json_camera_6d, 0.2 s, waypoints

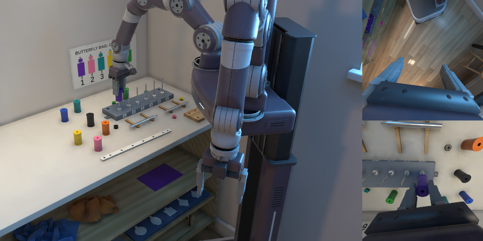R -285 -135 1837, -11 85 51, -53 38 -76, 32. L 101 189 1044, -3 87 49, 95 18 -26, 94. Base. Camera 1704, 4 -88 -48
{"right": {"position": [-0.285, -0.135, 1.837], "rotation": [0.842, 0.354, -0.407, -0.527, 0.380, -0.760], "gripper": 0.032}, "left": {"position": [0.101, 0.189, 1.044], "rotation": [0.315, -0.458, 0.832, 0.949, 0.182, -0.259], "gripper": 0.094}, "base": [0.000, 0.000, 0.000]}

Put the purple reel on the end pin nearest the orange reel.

{"right": {"position": [-0.287, -0.109, 1.851], "rotation": [0.842, 0.357, -0.405, -0.527, 0.380, -0.760], "gripper": 0.025}, "left": {"position": [0.101, 0.189, 1.044], "rotation": [0.315, -0.458, 0.831, 0.949, 0.182, -0.259], "gripper": 0.094}, "base": [0.000, 0.000, 0.000]}
